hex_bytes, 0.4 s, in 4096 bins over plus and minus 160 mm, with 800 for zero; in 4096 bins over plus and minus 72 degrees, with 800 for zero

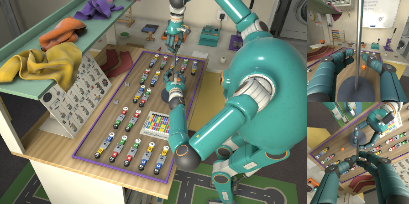R 101 635 1096, 0 100 -1, -72 -1 -69, 0, tips 0 -9 145, 12 10 147, -12 3 144. L 104 766 1087, 1 0 100, 100 1 -1, 18, tips 0 18 145, 12 -17 147, -12 -17 146. Base. Camera 930, 0 66 75, 100 0 0

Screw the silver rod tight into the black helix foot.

81C7CC8038027FBDA6FF1800800800800800800800800800800800800800800800DA2800800800800800800800800800800800800
